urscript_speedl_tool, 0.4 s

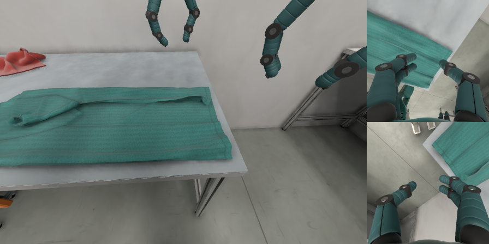R 168 74 176, -1 100 0, -79 0 61, 46, tips 0 -32 146, 12 31 147, -12 31 146. L -22 73 376, 1 100 0, 91 -1 42, 45, tips 0 32 146, 12 -31 147, -12 -31 146. Base. Head 26 46. Camera 398, 0 72 70, 100 0 0

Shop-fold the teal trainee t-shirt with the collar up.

speedl(in_tool([0.057, 0.045, 0.075, -0.02, 0.02, -0.64]), a=5) # right
rq_move(161) # right
set_thumb([0.000, 0.000, 0.000]) # right
set_index([0.000, 0.000, 0.000]) # right
set_middle([0.000, 0.000, 0.000]) # right
speedl(in_tool([-0.026, 0.077, 0.070, 0.05, 0.00, 0.33]), a=5) # left
rq_move(162) # left
set_thumb([0.000, 0.000, 0.000]) # left
set_index([0.000, 0.000, 0.000]) # left
set_middle([0.000, 0.000, 0.000]) # left
set_base([0.000, 0.000, 0.000])
set_head([0.00, 0.00])
